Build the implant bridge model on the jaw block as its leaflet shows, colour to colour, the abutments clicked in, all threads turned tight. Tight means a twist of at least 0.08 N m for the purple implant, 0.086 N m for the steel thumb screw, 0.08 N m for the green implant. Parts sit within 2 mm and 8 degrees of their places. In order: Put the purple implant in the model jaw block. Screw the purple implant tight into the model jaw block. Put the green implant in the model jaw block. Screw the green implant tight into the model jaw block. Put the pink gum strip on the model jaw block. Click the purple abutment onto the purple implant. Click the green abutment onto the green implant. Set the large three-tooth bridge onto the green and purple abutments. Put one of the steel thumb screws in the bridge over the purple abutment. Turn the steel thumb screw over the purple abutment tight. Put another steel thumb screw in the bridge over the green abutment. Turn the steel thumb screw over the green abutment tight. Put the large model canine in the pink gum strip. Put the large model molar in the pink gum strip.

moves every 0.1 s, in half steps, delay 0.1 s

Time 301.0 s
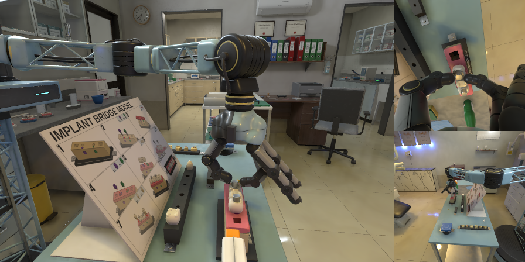C517 R523566359500600500594500465018t500478657i530625657m500519660r470624657e443494443

R501498502500424500500
R498500501500426500500e502506499
R498500501500426500500
R498502501500424500500e500508500
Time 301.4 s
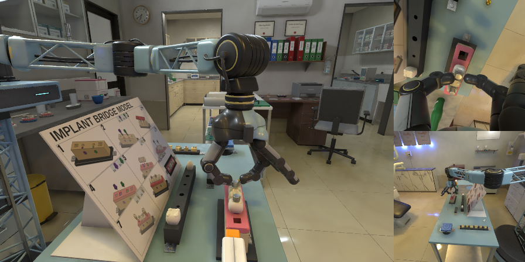C517 R523566359500600500598500521018t500478657i530625657m500519660r470624657e443494443

R498500501500424500500
R498500501498426501500e502506499
R500500500498430501500
R500500500501456502500
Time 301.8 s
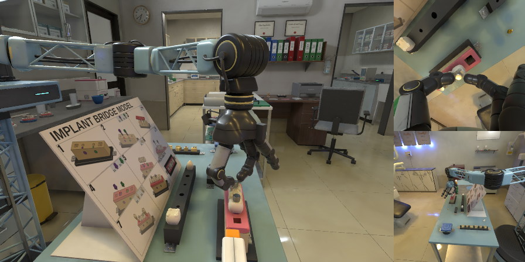C517 R522566359500600500571500570018t500478657i530625657m500519660r470624657e443495444

hold
R499500498500500500500
hold
Rt500502500m500498500
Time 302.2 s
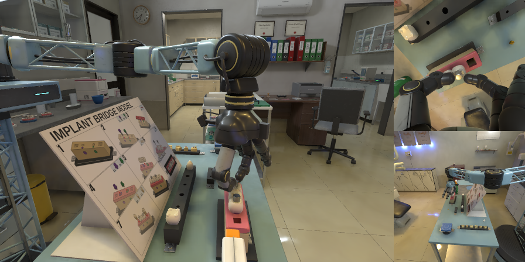C517 R522566359500600500561500579018t500478657i530625657m500519660r470624657e443495443

R500500500500502500500t500505500m500495500
R500500500500504500500e498508501
R500500500500512500500t500504500m500495500e498506501
R500500500500524500500t500498500m500495500
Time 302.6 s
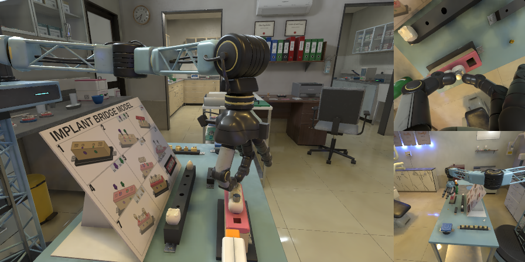C517 R522566359500600500564500577011t500482658i530625657m500515660r470624657e443495443

R500500500500544500500t500500499i500499501m500498498r500499501e500498500
R500500500500562500500t500502498i500495504m500497497r500493506
R500500497500570500500i500492506e502498496
R500500497500572500500t500503499i500492506m500496499r500492506
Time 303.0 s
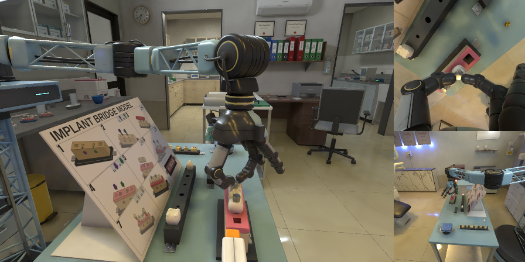C517 R523566359500600500587500549009t500481657i530621660m500514659r470621660e443495443

R499502498500572500500i500492506r500492506e498502501
R499502498500570500500i500492505r500492506
R499502498500570500500i500492505r500492505e498502501
R500502497502572499500i500492505r500493504
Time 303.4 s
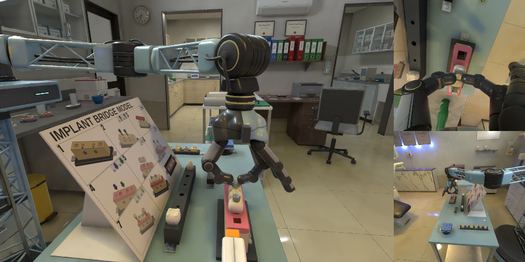C517 R523566359499600500600501498009t500482657i530611667m500514660r470611668e443494443

R499502498502572499500r500495503e500496500
R499502498500572500500i500495503r500496502
R499502498500572500500e500500500
R499502498499570498500
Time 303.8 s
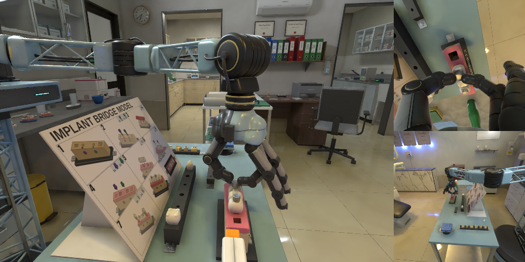C517 R523565359500600500584500446009t500482657i530604672m500514660r470604671e443493443

R499502498499570498500e501500502
R499502498500572500500
R499504498500572500500e500500500
R499504498500572500500e498506501
